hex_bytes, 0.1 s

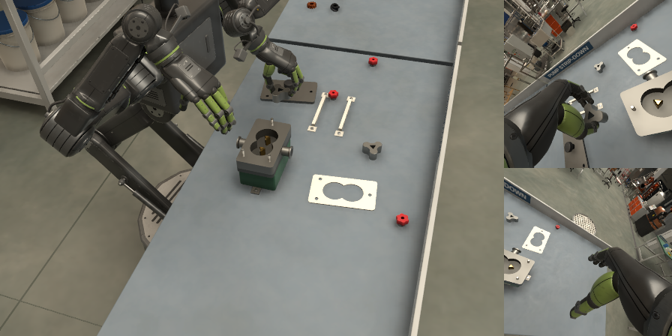R -144 736 878, 0 100 0, 87 0 -49, 96, tips 15 -12 123, 21 106 124, 4 106 125, -13 107 122, -28 104 102. L 21 928 1193, 1 100 1, -99 1 16, 34, tips 15 -21 124, 24 -70 125, 7 -72 125, -10 -42 56, -22 -41 51. Base. Camera 1092, -5 72 70, 100 7 0

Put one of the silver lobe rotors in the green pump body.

8028058018008008000008008008008008008008008008008008008008008008008007FB802800800800CC48008008008008008008008008008008008008008008007FD6B8876
